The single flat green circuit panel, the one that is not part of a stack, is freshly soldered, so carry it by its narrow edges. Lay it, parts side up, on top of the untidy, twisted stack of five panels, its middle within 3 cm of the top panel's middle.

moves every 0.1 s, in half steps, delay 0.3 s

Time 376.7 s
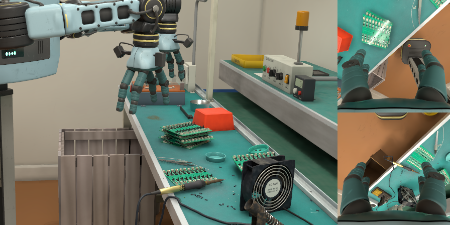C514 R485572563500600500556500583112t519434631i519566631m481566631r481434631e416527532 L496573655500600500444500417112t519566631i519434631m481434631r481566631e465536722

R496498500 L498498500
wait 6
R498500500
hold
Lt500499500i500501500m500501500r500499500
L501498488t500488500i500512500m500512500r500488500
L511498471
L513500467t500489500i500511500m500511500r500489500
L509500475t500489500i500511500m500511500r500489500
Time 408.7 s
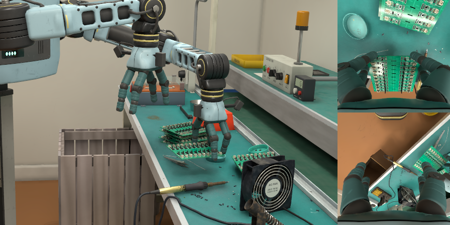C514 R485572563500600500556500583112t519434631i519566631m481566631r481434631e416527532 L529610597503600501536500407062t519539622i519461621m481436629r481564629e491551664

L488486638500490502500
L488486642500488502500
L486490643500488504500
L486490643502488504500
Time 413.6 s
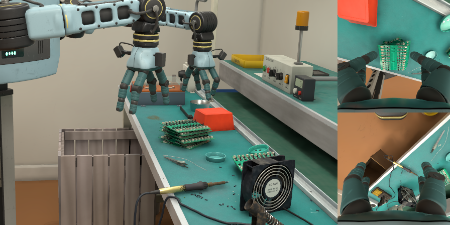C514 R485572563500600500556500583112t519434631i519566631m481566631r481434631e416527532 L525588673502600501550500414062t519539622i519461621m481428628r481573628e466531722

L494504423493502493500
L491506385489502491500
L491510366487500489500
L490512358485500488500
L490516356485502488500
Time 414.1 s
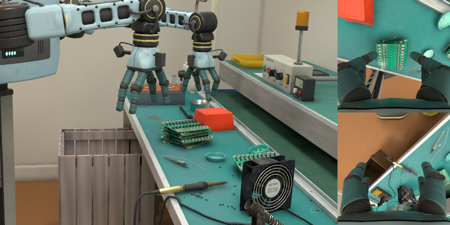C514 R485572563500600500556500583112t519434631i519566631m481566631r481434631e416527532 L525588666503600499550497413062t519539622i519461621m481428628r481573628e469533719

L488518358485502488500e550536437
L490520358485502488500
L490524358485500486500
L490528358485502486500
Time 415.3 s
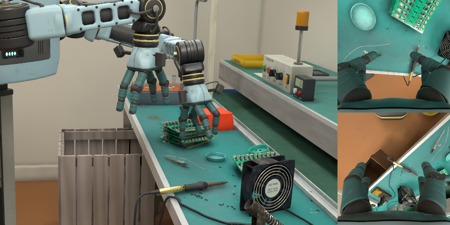C514 R485572563500600500556500583112t519434631i519566631m481566631r481434631e416527532 L522605597518596480546473415062t519539622i519461621m481428628r481573628e489554680

L500542498
L502524504
L505510511
L511502515
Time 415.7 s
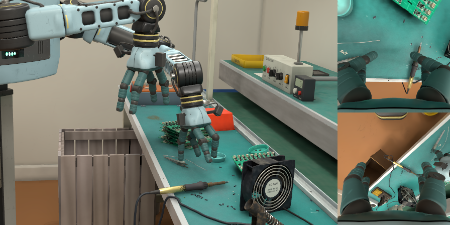C514 R485572563500600500556500583112t519434631i519566631m481566631r481434631e416527532 L522616591518596479546473415062t519539622i519461621m481428628r481573628e488558676

L514498519
L516498522
L514498521
L514496519
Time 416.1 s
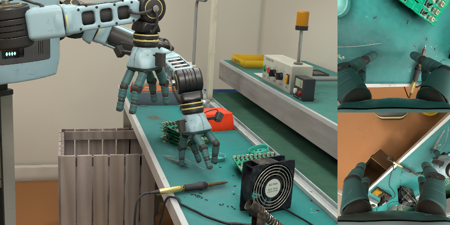C514 R485572563500600500556500583112t519434631i519566631m481566631r481434631e416527532 L523619593519596479546473416062t519539622i519461621m481428628r481573628e488558677

L507486511
L500472502
L494452495502500500500
L493436493506500505500
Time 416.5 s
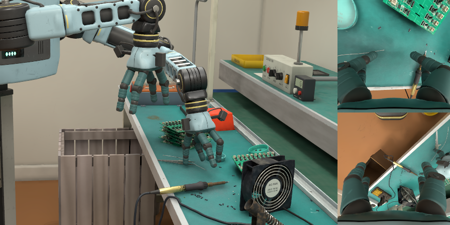C514 R485572563500600500556500583112t519434631i519566631m481566631r481434631e416527532 L526619596519596479546472416062t519539622i519461621m481428628r481573628e488557679

L495422493509500509500
L496414496515502514500
L498418498515502514500
L498428498515502512500
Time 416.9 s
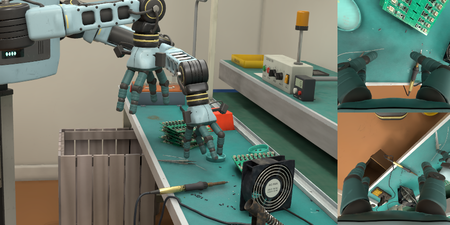C514 R485572563500600500556500583112t519434631i519566631m481566631r481434631e416527532 L526611596518596480546474415062t519539622i519461621m481428628r481573628e489554678

L498452498
L496474500506500505500
hold
hold
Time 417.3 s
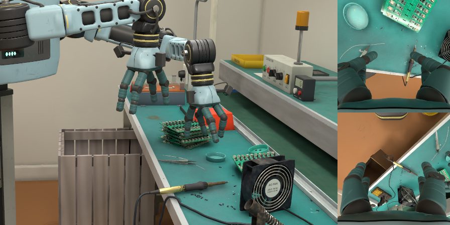C514 R485572563500600500556500583112t519434631i519566631m481566631r481434631e416527532 L526598596511599488547484413062t519539622i519461621m481428628r481573628e491550673

L498498500
hold
hold
hold
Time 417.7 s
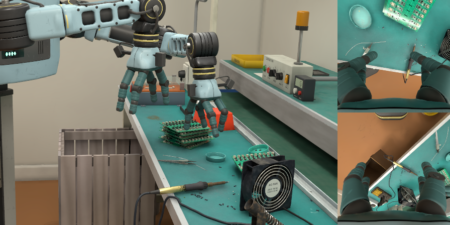C514 R485572563500600500556500583112t519434631i519566631m481566631r481434631e416527532 L525596596509599489547486413062t519539622i519461621m481428628r481573628e491549672

hold
hold
hold
hold
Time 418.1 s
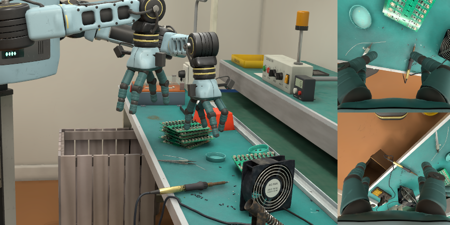C514 R485572563500600500556500583112t519434631i519566631m481566631r481434631e416527532 L526596596509599489547486413062t519539622i519461621m481428628r481573628e491549672

hold
hold
hold
hold
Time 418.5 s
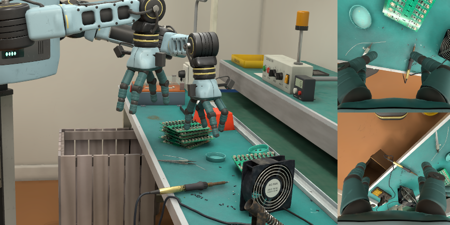C514 R485572563500600500556500583112t519434631i519566631m481566631r481434631e416527532 L526596596509599489547486413062t519539622i519461621m481428628r481573628e491549672

done
